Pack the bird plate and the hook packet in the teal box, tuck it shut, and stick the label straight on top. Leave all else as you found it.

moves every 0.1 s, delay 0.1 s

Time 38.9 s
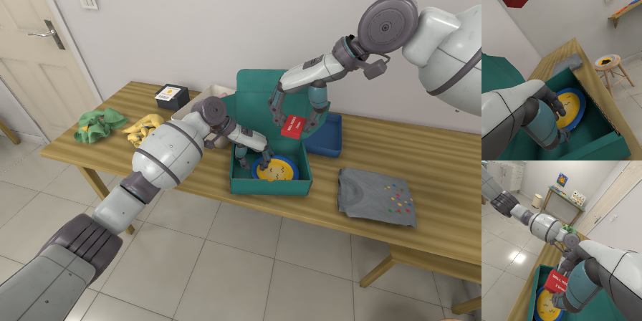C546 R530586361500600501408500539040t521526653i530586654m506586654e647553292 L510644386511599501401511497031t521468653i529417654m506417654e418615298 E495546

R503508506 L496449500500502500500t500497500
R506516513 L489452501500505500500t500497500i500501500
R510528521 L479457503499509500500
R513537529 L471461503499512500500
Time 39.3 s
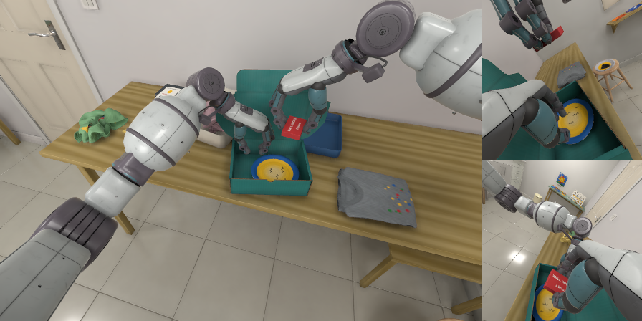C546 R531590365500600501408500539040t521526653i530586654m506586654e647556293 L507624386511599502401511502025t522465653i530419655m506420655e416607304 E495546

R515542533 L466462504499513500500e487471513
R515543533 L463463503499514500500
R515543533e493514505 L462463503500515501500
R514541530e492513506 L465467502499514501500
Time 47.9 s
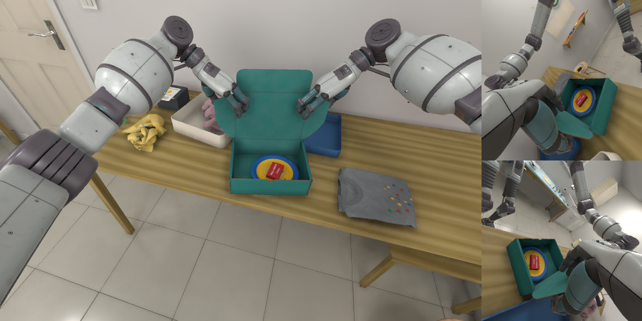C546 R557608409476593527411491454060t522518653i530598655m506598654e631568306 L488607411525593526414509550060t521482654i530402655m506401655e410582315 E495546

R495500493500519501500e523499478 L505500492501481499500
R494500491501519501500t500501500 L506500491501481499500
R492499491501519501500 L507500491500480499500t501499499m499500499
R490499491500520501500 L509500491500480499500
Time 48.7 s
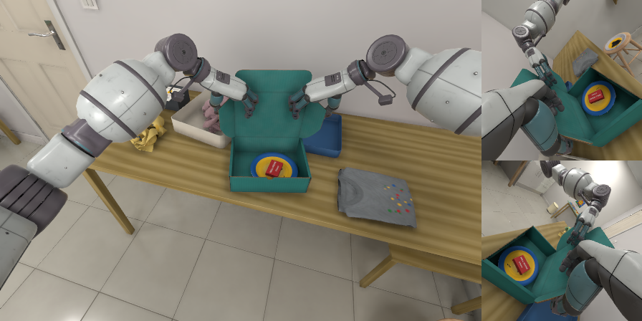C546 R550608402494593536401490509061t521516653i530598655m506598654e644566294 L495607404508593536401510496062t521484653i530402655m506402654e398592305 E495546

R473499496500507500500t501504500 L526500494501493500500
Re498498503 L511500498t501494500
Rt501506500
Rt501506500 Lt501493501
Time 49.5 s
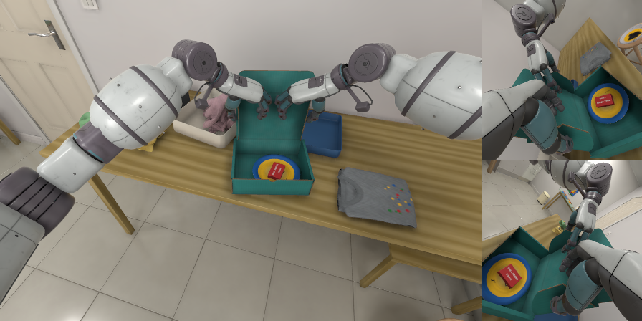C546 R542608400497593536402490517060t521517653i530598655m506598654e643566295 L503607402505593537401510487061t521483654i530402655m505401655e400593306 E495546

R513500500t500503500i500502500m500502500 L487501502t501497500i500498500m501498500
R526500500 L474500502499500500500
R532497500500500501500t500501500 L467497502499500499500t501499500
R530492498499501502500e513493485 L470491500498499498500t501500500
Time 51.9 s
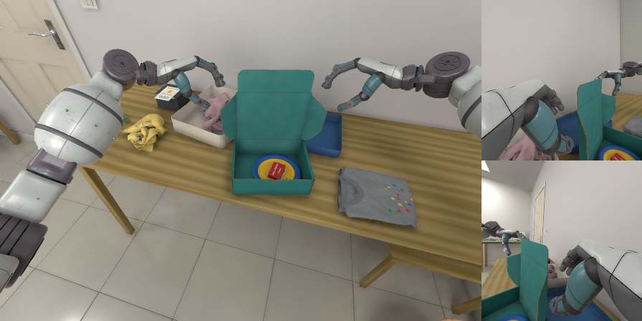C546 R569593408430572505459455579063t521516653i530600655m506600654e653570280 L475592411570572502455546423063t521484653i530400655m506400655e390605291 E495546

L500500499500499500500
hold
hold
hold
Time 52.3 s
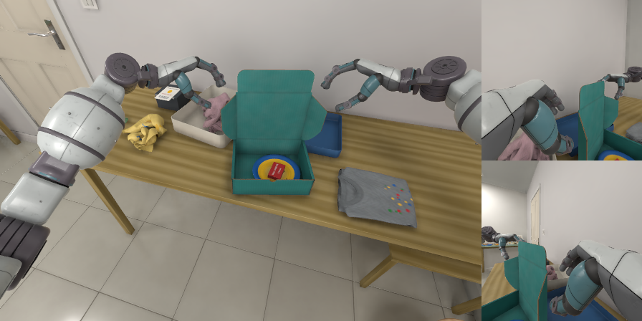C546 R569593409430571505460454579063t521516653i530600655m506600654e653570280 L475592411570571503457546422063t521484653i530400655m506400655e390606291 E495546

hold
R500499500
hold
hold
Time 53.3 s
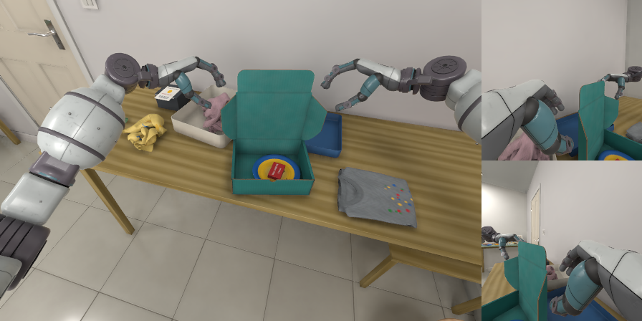C546 R568595410430571505459454579061t521517654i530599655m506599654e651572282 L477594412570571503457546422060t521482654i530402655m506401655e391608291 E495546

R478523503501499500500t500502500i500499500m500499500 L525523499501499500500i500502500m500501500
R481514495t500505499i500497500m500499500 L519514494t500494499i500504499m500502499
R484506489t500501500i500499500m500499500e502501496 L516505489502500500500t500501500i500501500m499500500
R486501487502500500500t500502500i500497500e504497494 L514501486t500501500m499501500
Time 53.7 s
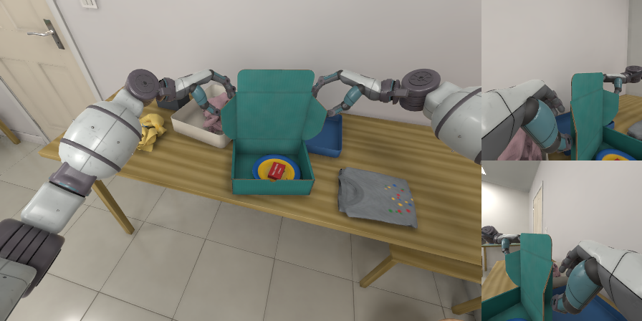C546 R559603409430571504458454578052t521522653i530595655m506596654e649576282 L487603410570571505458546422051t521477653i530407654m506405654e394612289 E495546

R486501487t500499500i501500500m500499500 L514501486501500499500
R485503487502500500500t501500500i501500500 L514504487502500500500m500501500
R486505487503500500500i500501500 L514505486503500500500t501500500
R487506485505500501500 L513506485505500499500
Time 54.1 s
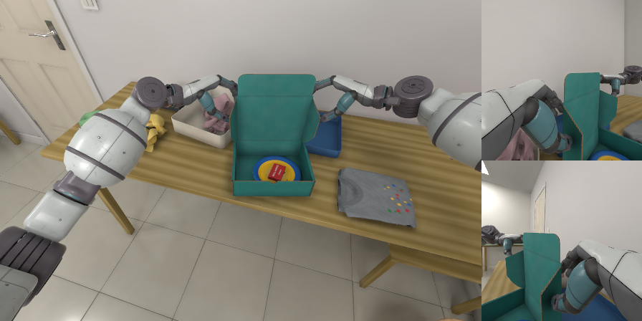C546 R553604404430571507458452577052t520521653i530594655m506595654e651576280 L492604405570571507458548424053t520479653i530406655m505405654e394616286 E495546

R489508483506500501500 L511507483506500499500t502499500
R491511480507500500500 L508511480507500500500
R495515478509500500500t502501500 L504515477509500500500
R498519476510500501500 L501520476510500499500e491519472
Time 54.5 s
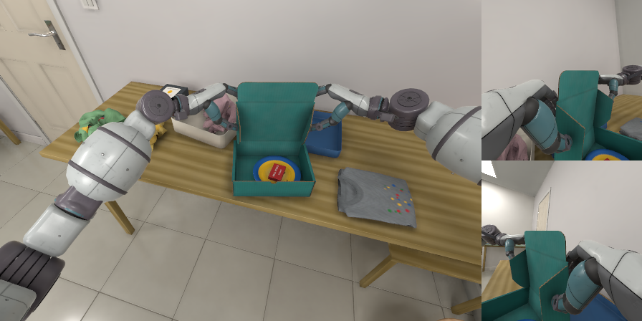C546 R550608397430570513458445572052t520521653i530595655m506595654e654580272 L496607398570571513458555428053t520479653i530406655m506406654e393622278 E495546

R499522476510500501500t502501500 L499522476510500499500t503499500e492520470
R501523478510500500500i500499500 L499523478510500499500e496520470
R502525481510500500500 L498525481510500499500t502499500
R504524484509500501500 L495524484509500500500
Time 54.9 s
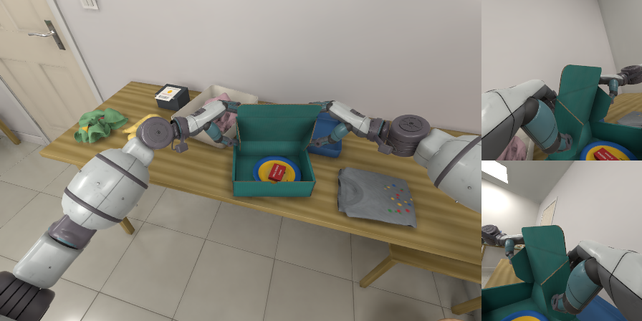C546 R550616388430568524458434563052t521522653i530595655m506595654e655590261 L496616389570567524458566438052t522478653i530405655m506406654e391630266 E495546

R508521488507500501500t502500500i500498500 L490520488507500500500t501499500i500501499
R509513493505500500500e493523483 L481504492502500502500
R506507497e494516491 L470483494496500507500
Re496509497 L465465493493498510500t499500500
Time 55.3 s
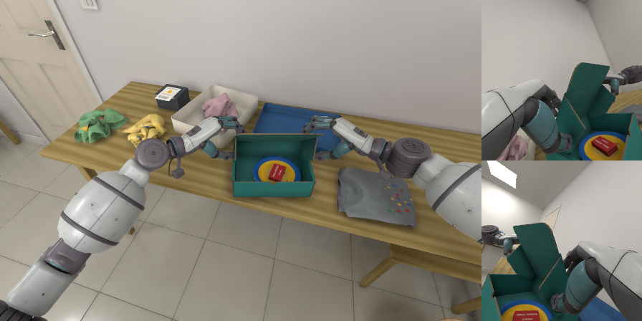C546 R553623384430565530459428556052t522522653i530595655m506595654e652600254 L490621384568567529457569442051t523478653i530406654m506406654e384629260 E495546

Rt500501500 L470460487493495510500
Rt499500500i500497499 L483460480496490509500i500500501
L494457474500486508500e487493493
Rt498500500i500497499 L502458470502483507500e502507493
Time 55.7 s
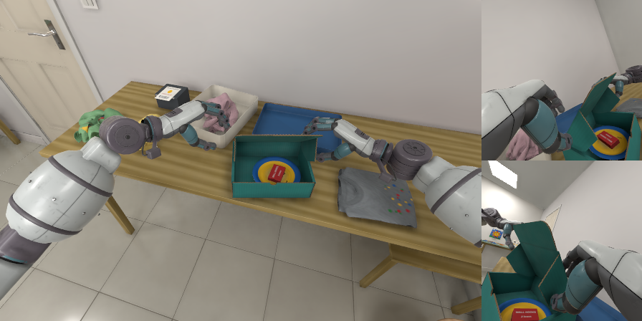C546 R553623383430565530459429556052t522522653i530595655m506595654e652601254 L480604377555578530454558432051t522478653i530406654m506406654e373619260 E495546

Ri500496500 L504459471503482507500e513514497
Rt499500500 L507464473505483506500e522518502
Ri500496500 L513473476507484504500e530523503
L521484479509484502500e540531501
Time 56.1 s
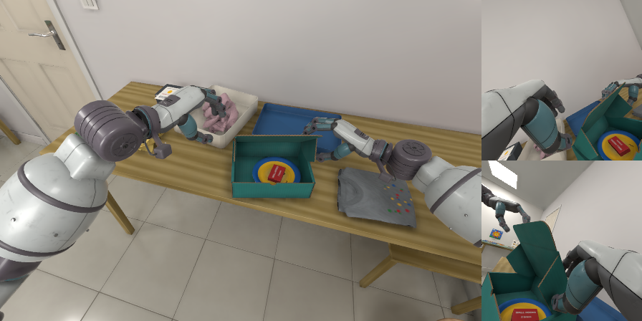C546 R553623384430565530459429556052t521522653i530595655m506595654e652601254 L481589366539580546467559426051t522478653i530406655m506406654e380627259 E495546

L528492482512485501500
L533499484513486501500
L535501485514486500500
L536502486514486500500
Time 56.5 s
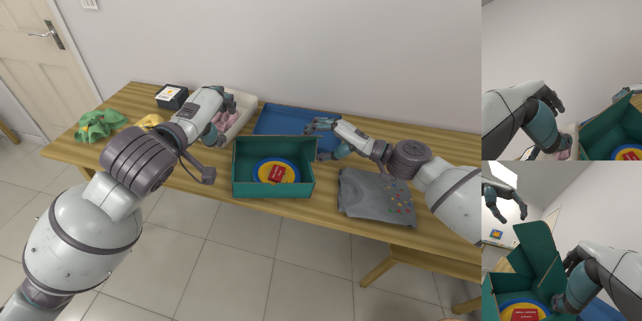C546 R553623383430565530459429557052t521522653i530594654m506595654e652601254 L490585360528572564481569430051t522478653i530406655m506406654e396638257 E495546

L536503485514486500500
L529503488512489501500
L516502494
hold
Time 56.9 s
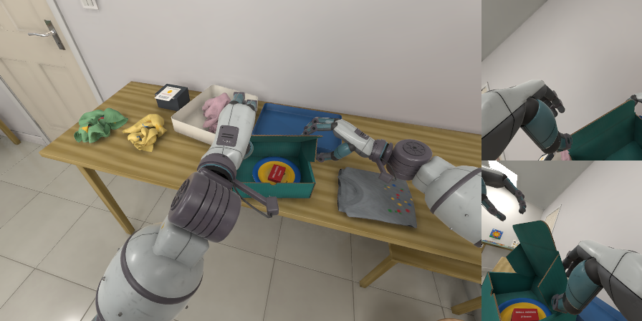C546 R553623383430565530459429556052t521522653i530594654m506595654e652601254 L503585355513557581494582443051t522478653i530406655m506406654e424653246 E495546

hold
Ri500497500
hold
hold
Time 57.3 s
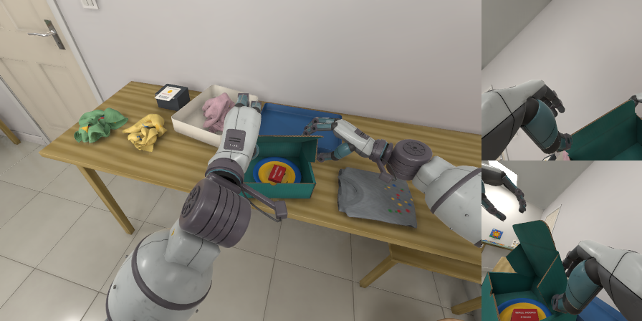C546 R553623383430565530459429557051t521522653i530593654m506595654e652601254 L503585355513557581493582443051t522478653i530406655m506406654e425653246 E495546

Ri500498500 L502501499
hold
hold
hold
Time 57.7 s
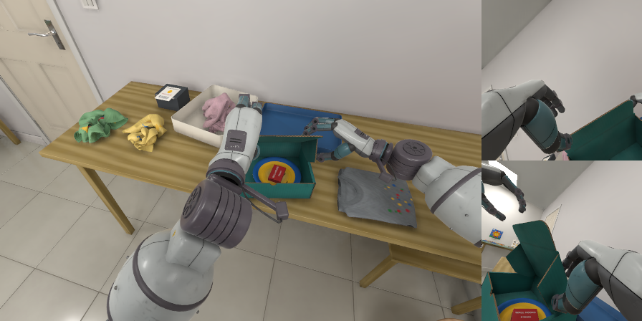C546 R553623383430565530459429557051t521522653i530593655m506595654e652601254 L504585355513557581493582443051t522478653i530406655m506406654e425653246 E495546

L522505500507496499500t500497500i500505500m500504500e505500503
Ri500499500 L543511499514492499500t500494500i500508500m500507500e514501505
L554515498517491500500t500490500i500511500m500510500e532506497
L551514500516492501500t500489500i500511500m500511500e541509490
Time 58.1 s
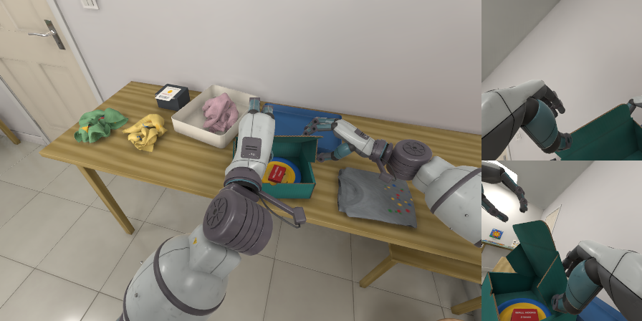C546 R553623383430565530459429557051t521522653i530593655m506595654e652601254 L515587355507546588498589454042t522474653i530412655m506411655e432654246 E495546

L535516505511495501500t500490500i500507500m500511500e530506492
L516517512505498500500t500490500i500507500m500505500e511501498
L503518517t500497500i500505500m500505500
L499517518t500497500m500503500
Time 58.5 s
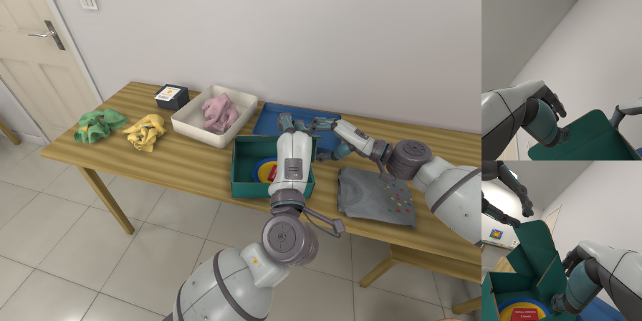C546 R553623384430565530459429556052t521522653i530594655m506595654e652601254 L527594359500534594500594466020t522462653i530422655m506421655e440656245 E495546

L499511511i500503499m500502500
L500503504t500491498i500507498m500503499
Lt500498500i500500499m500501500
Ri500500499 Lt500496499i500502499m500502499
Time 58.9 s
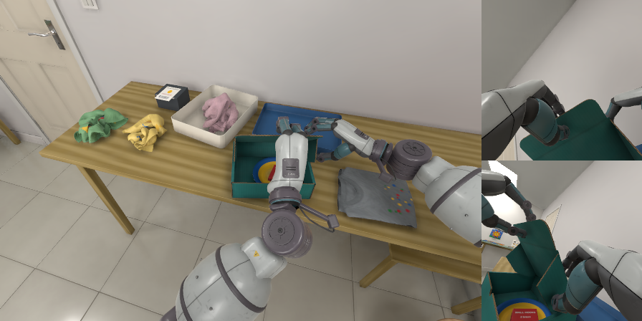C546 R553623383430565530459429557052t521522653i530594655m506595654e652601254 L526597362501534594500594466010t522457652i530428654m506425654e439656245 E495546

Lt499503501i500496501m500499500
hold
Ri500499500 Lm500499501
L499500500t500501500
hold
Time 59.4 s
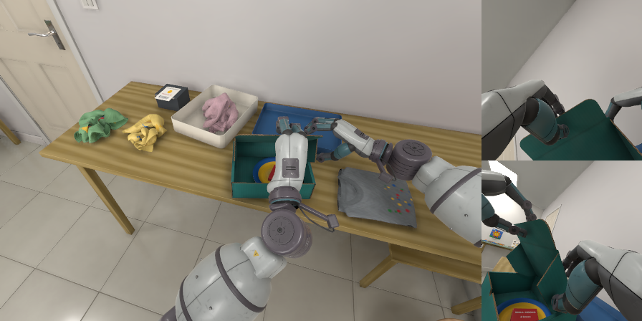C546 R553623383430565530459429557052t521522653i530594654m506595654e652601254 L526597362501535594500594465014t521459653i530425655m506424655e439656245 E495546

hold
hold
R515485494499500500500t500496500i500504501m500504500e507494491 Lt500497500i500503500m500504500
R529471490498499500500t500493500i500508501m500507500e513487484 Lt500496500i500505500m500506500
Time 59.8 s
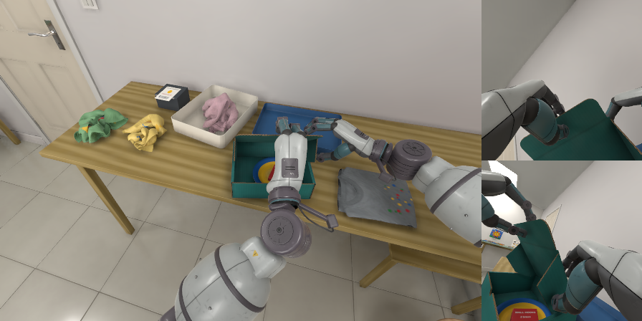C546 R555621382430565530459429557053t521521653i530595654m506595654e653600252 L526597362501535594500594465013t521459653i530425655m506425655e439655245 E495546

R534467493497498499500t500489500i500512500m500510500e513483489
R527472503498496498500t501488500i500511500m500511500 Lt500496500i500506500m500500499
R515481521499492496500t500488500i500511499m500511500e491500526 Lt500496500i500506500
R504488536500488494500t500491500i500508500m500509500e473517546 Li500500499
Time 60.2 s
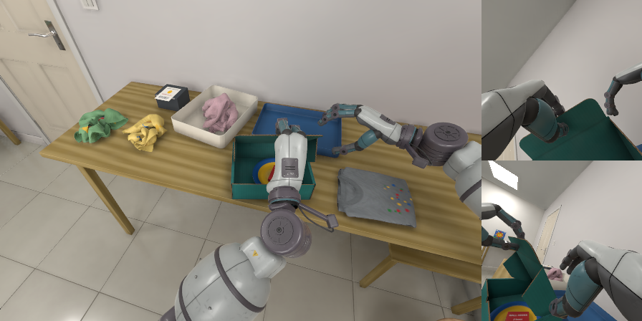C546 R566609384431568524453432556079t521508653i530608655m506608654e655595254 L526597363501534594500594466004t521454653i530430655m506428654e439656246 E495546

R498494546500486493500e458526561 L500502502500500500500t500496500i500499499
R497493551501485492500e448522571 Lt500497499i500506498m500501500
R491495548501485491500e448508573 Lt501490496i499513496m500504498
R484498541501485491500 Lt502482493i499519494m501507497
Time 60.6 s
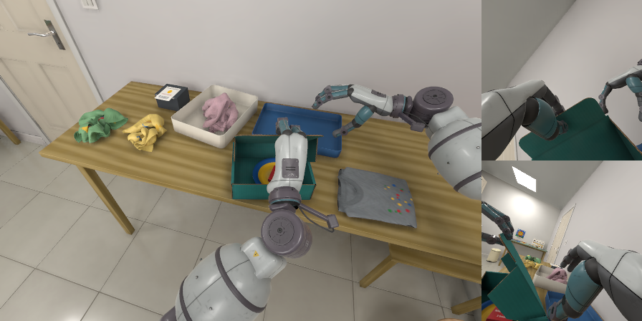C546 R565607403434575510435437542090t521503653i530613655m506613654e635604281 L526597362501534594500594466001t521451653i530431655m506428654e439656245 E495546

R474504531501486491500 L499500500t503479491i499518493m501507497
R464509521502487492500
R456515513502487492500 Lm500504499
R451518509502487492500 Lt502480492
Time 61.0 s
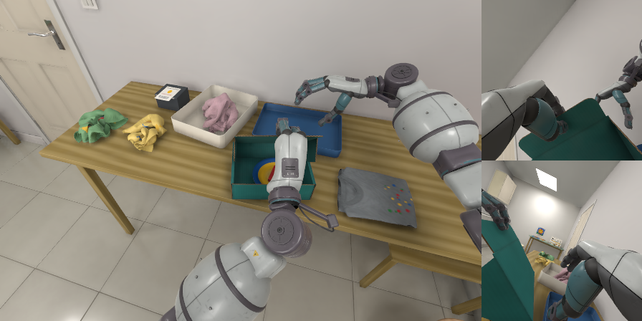C546 R551611412442581499421444526090t521503653i530613655m506613654e618599301 L526597362501535594500594465000t522451652i530433655m506431653e439656245 E495546

R449519507502487492500
R449520506502488493500e464491528
R450519507502488493500e462489528
R451518507502488493500e458489528
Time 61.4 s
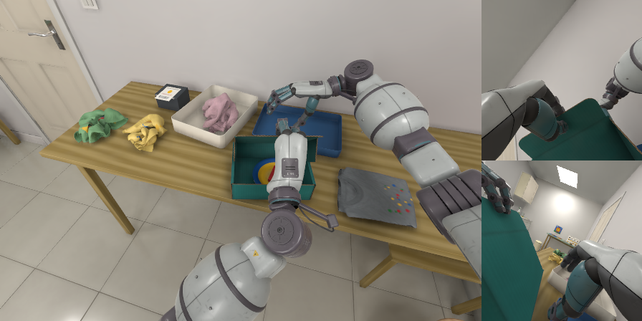C546 R530620415451587492413452509090t521503653i530613655m506613654e602596314 L526597363501534594500594466000t521451652i530433655m506431653e439656245 E495546

R457522504501489494500e461493522
R468523500501492495500e471497513
R482526495501496497500e485505503
R493526492e497511495
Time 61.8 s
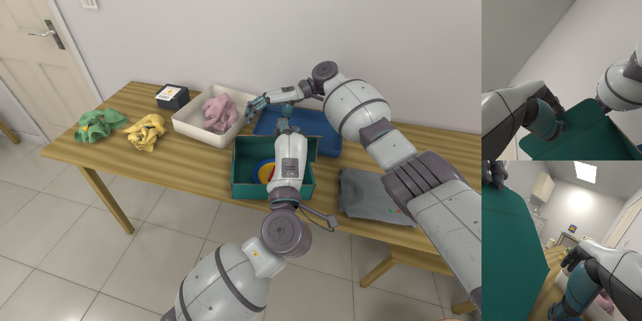C546 R516630415459590488409458497090t521503653i530613655m506613654e589595320 L526597362501535594500594465000t521451652i530433655m506431653e439656245 E495546

R500523490500500500500
R501515490
R501506493
hold
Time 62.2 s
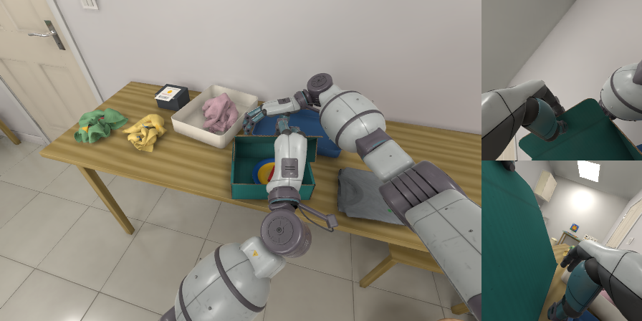C546 R516636412459590488409458497090t521503653i530613655m506613654e590599317 L526597362501535594500594465000t521451652i530433655m506431653e439656245 E495546

hold
L500500501502500500500
L500499503508500500500
L500498506514500500500
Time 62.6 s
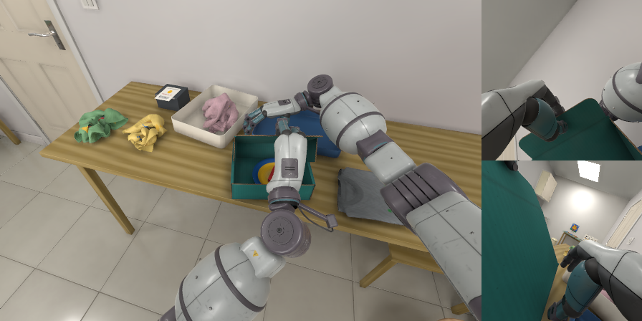C546 R516637411459590488409458497090t521503653i530613655m506613654e591600317 L526597363501530595500595470000t521451652i530433655m506431653e438655245 E495546

L500498508518500500500e486495512
L500498509519500500500
L500499509518500500500
Rt501500500 L500499508518500500500
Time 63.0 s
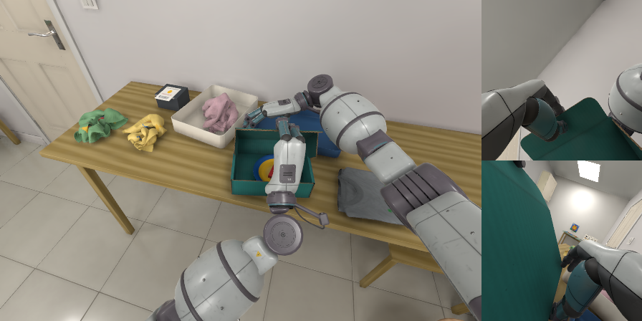C546 R516637411459590488409458497090t520503653i530613655m506613654e591599316 L526595366501509600500600491000t521451652i530432655m506431654e434654249 E495546

L500504504517500500500
L500509500516500500500
Rt501500500 L500514497513500500500
Rt502500500i500499500 L500516496509500500500
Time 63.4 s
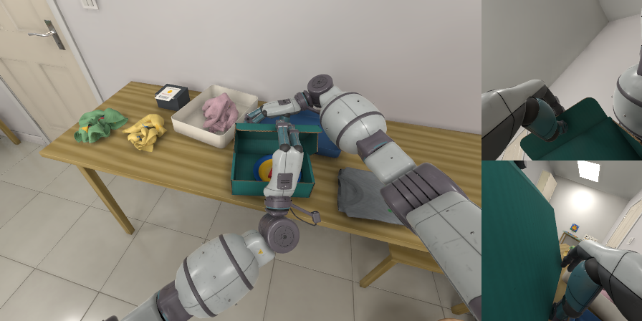C546 R516637411459590488409458497090t521503653i530614655m506613654e591599317 L526597367501486599501599514000t521451652i530432655m506431654e429650256 E495546

L500517497t503480492m500505497
L500517498500499501500
L500517500496499501500
L500518503492500501500
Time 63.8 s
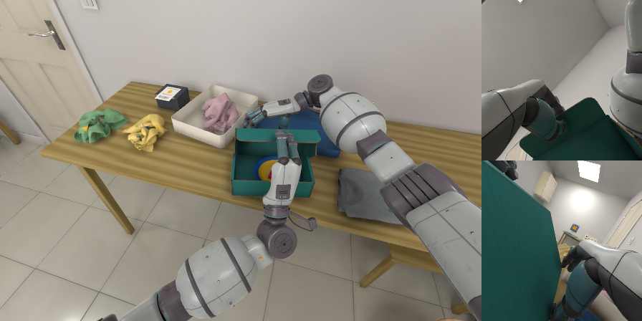C546 R516637411459590488409458497090t519502653i530613655m506613654e591599317 L526604365501483599500599517000t522450652i530432655m506431653e428650256 E495546

Rt504500501 L500517507488500500500
Rt506501501 L499516508486499500500
Rt507501501 L500511506490500501500
L500507504495500501500
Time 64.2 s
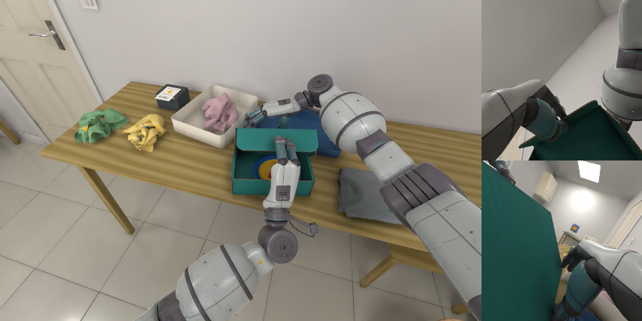C546 R516637412459590488409458496090t518502653i530613655m506613654e590599317 L526609367501498600500600502000t522451652i530433655m506432652e429652251 E495546

Rt508501501
Rt509501501
Rt509502501 L499505504t502484494i499512495m500502499
R503500500501498504500t510502500 L500511502493500500500t501495499i500504499m500501500
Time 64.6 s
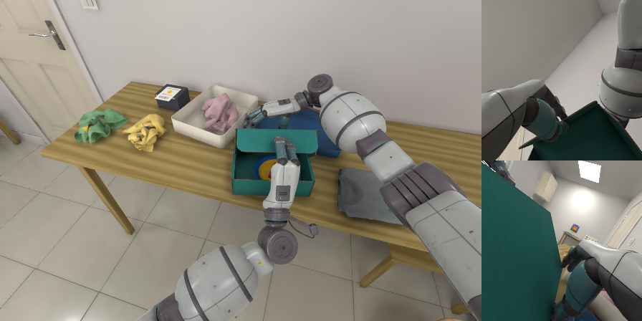C546 R516636412459590488409458496090t519502653i530613655m506613654e590599317 L526609367501498600500600502000t522452652i530432655m506431652e429652251 E495546

R506498501502495509500 L500517500488501500500t500501500i501500500m500499500
R507497500503493511500t509502500 L500521498485501501500i500501500
R507497499503491510500t509501500 L499521498484501501500t500499499i500502499m500502499
R506499497502488508500 L500520497483500500500i499502499m500503499
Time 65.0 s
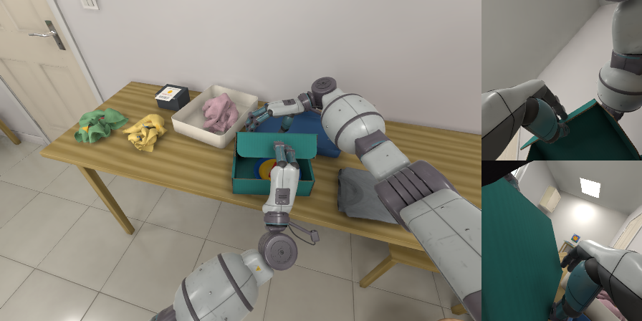C546 R518635412448584487417446484089t521503653i530613655m506613654e586598319 L526616365502514599499599486014t522460654i530427656m505425654e430655243 E495546

R504499495502486506500 L500520497483500500500t500495498i500501498m500502498
R502500494504488502500 L499521498482500500500t500497497i500496498m500499498
R501502494506492498500 L499521499481500501500t500500497i500492498m501495499e510505483
R501504494506494495500 L500519498481500501500t500504498i499495497m501490501e510504487
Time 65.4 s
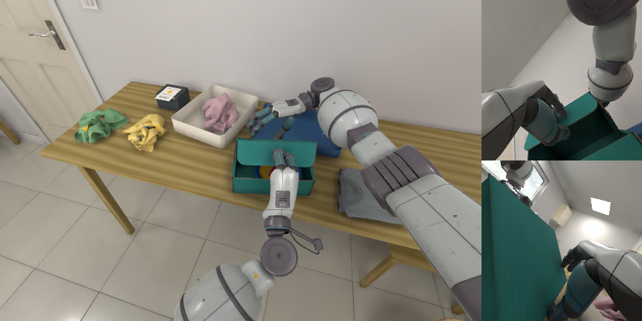C546 R519635409446583484424444466090t522502653i530613655m506613654e581594323 L526624362502536593499593464019t522460652i530419655m505423652e434658235 E495546

R500504494506495494500 L500518495483500501500t500507500i499495498m500492502e508503490
R499504494506495493500 L500520495487500501500t500505501m500497501
R498505495505496492500t507502501 L499520496490500500500m500501500
R498506495504496491500t506502501 L499520496493499500500t500501501m500501501
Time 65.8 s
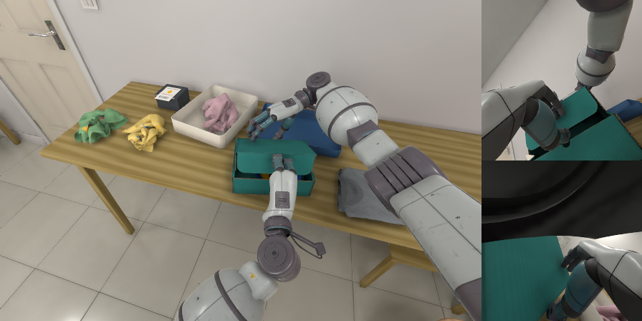C546 R519636408455589489423455456089t524503653i529613655m506613654e582594323 L526632359503552585499585448030t521467653i530417652m506416654e436659231 E495546

R498506495504497491500t505502501i502500500 L500520496i500498501m500501501
R498507496505497491500 L500520496498500500500i500497502
R497508496505498491500t504502500 L500519496498500500500m500499501e496501495
R498507496503499493500t503501500 L499513498i500496502m500498501e497500498
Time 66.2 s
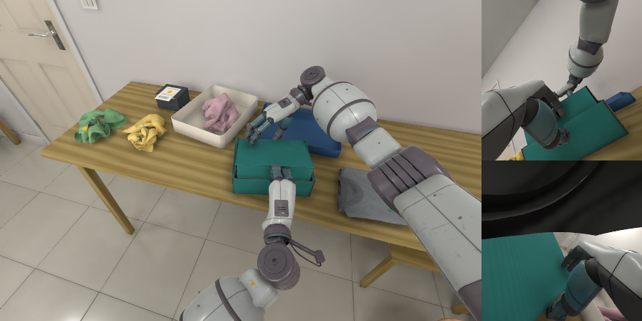C546 R518637407465593493420466450089t525503654i529613654m506613654e584593323 L526640357502555584499584445028t521467653i529418653m506419654e436659227 E495546

Rt502501500i503500500 Li500496502m500497501
Rt501501500
Ri503500501 Li500495502
R500506498t501501500 L500498502498500500500m500496501
Rt500501500i503499501 L499488499492500500500
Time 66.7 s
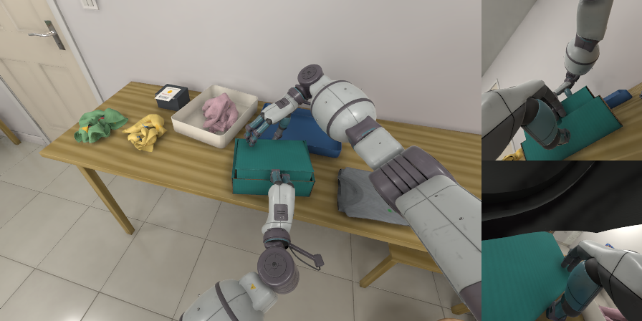C546 R518637407467594493420468450089t524503654i529614654m506613654e584593322 L526642356502555583499583445029t521468653i530418654m506418655e435659227 E495546

L499476495487501501500
Ri503499500 L500469495486502501500i501495501
Rt499500500 L500469499489502500500i501498500m500500499e510497520
Ri502498500 L501473508494501500500i500502499m500501499e509496523
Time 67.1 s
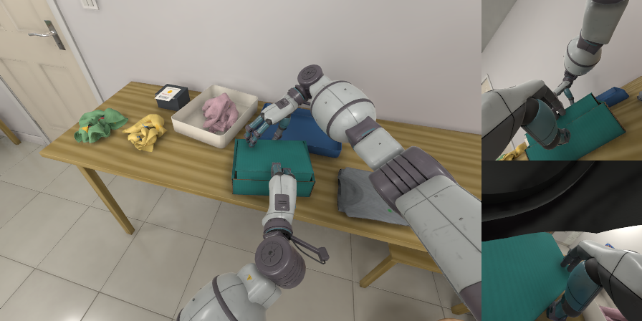C546 R518637406467594493420468450089t523504654i531615655m506613654e585594322 L526633354503568573497573432033t521468653i530413656m506415655e439659232 E495546

L501481515i500504499m500502499e508496523
Rt499499500i501497501 L501495518m500501500e505497517
L501507517i500502500e502498509
Ri501496501 L500516511e499499500
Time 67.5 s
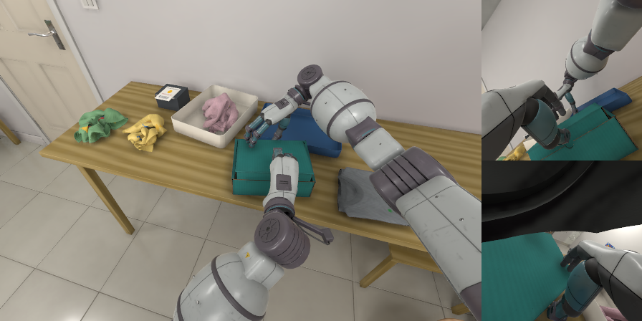C546 R518637406467594493419469450090t522503653i531615655m506613654e585594322 L526627360503570571497571430030t521467653i530417655m506416654e441657238 E495546

L500522503500500500500e497501492
Ri500496500 L500525498e496502489
Ri500495500 L500522498e496502490
L500519499e497502492
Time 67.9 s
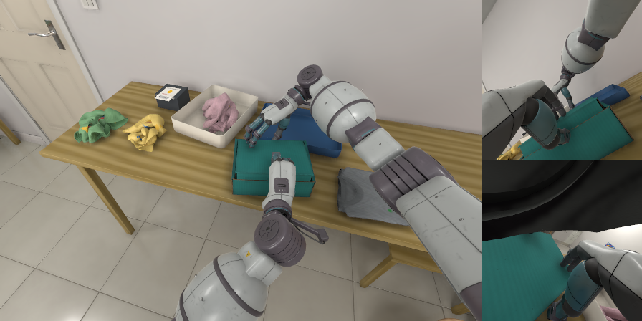C546 R518638406468594494419469450090t522502653i531613655m506613654e585594322 L527636362503570571497571430030t521467653i530417655m506416654e440658235 E495546

L500517500e498501494
Ri499502500 L500513500e498500496
Ri499503500 L500509500m500501500
L500501500
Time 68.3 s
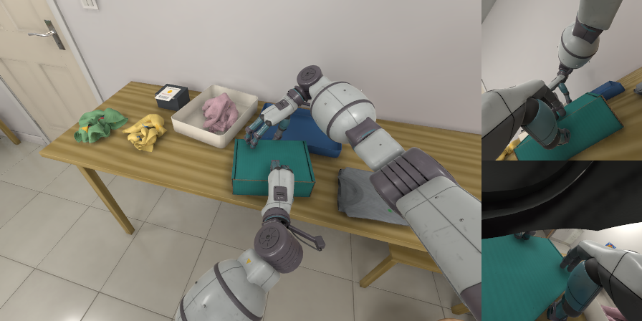C546 R518638406468595494419470449089t522502653i530611655m506613654e585594322 L526642361503570571497571430031t521467653i530417655m506416655e439659233 E495546

L498492499
L491475496
L483460493e490497508
L472456490e481496509
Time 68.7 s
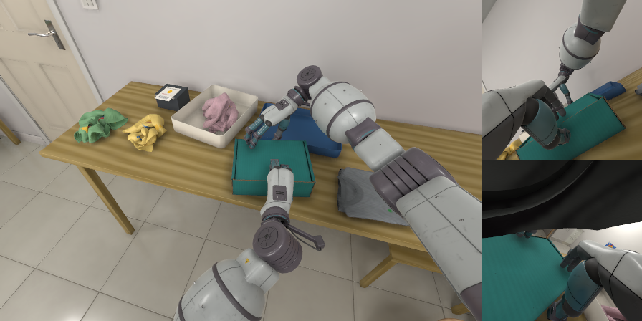C546 R518638406468595494419470449090t522502653i530613655m506613654e585594321 L525637360503570571497571430030t521468653i530417655m506417655e439659233 E495546

L467461490e470493512
L477478493e475494511
L491491498
hold
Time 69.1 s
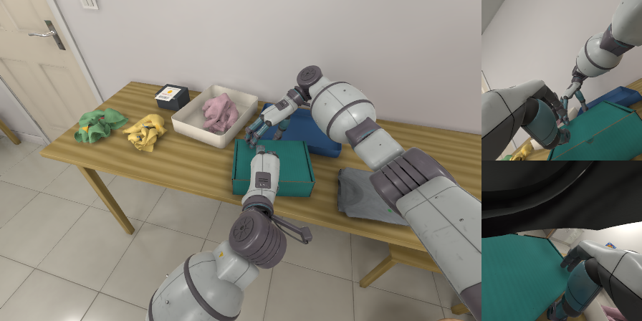C546 R518638406468595494419470449090t522502653i530613655m506613654e585594322 L514622356504570571497571430030t521467653i530417655m506417655e428656238 E495546

hold
hold
hold
L499501500
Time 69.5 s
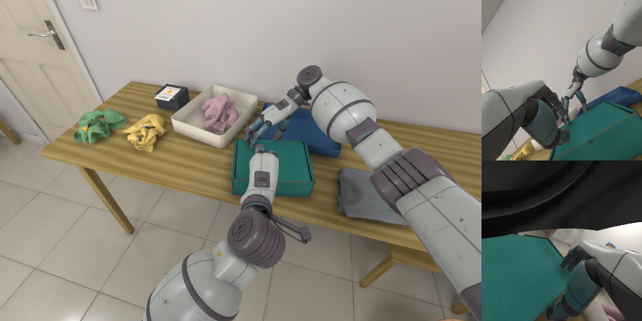C546 R518638406468595494419470449090t522502653i530613655m506613654e585594322 L514622356503570571497571430030t521467653i530417655m506417655e428656238 E495546

hold
hold
hold
Lt500501500i500498500
Lt500511502i498486502m500510493
